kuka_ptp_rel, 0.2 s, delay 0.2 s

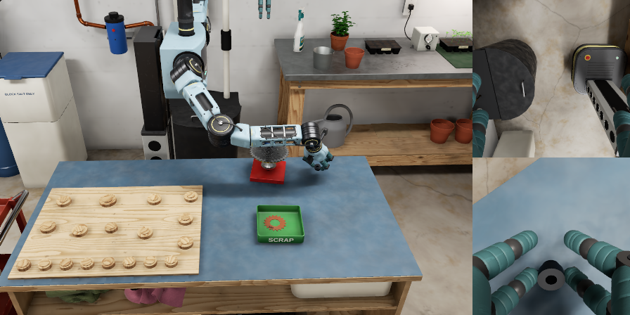R joints 43 54 -37 69 89 -73 33, 579 -361 58, 30 45 -84, 83 -56 0, 21, tips 19 -19 131, 19 18 131, -19 19 131, -19 -19 131. L joints 5 134 7 92 134 -99 96, 382 421 398, 0 0 -100, 0 -100 0, 112, tips 19 66 131, 19 -66 131, -19 -66 131, -19 66 131. Torso joints 753. Base. Camera 277 -1733 1031, -1 82 -57, 100 1 0

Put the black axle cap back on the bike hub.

R: PTP_REL {A1 4.63, A2 -2.88, A3 -3.97, A4 -1.48, A5 -6.01, A6 -5.19, A7 3.35}
R: GRIP(21.4)
R: SET_ring({ring_x 0.0, ring_y 1.3, ring_z -0.5})
L: PTP_REL {A1 0.05, A2 -0.02, A3 -0.02, A4 0.03, A5 -0.01, A6 -0.01, A7 0.00}
